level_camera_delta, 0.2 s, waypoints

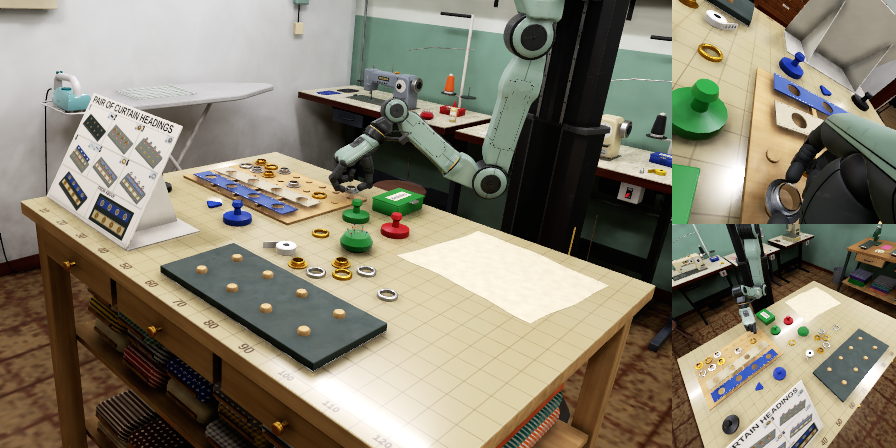R 83 568 1660, 0 100 1, -93 0 -38, 21, tips 22 28 129, 23 84 131, 8 53 84, -13 49 75. Base. Camera 595, 3 37 93, 100 -7 0

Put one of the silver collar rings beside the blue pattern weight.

R490458487500500500485t500504499i501495499m500500496r500500497 B500500500
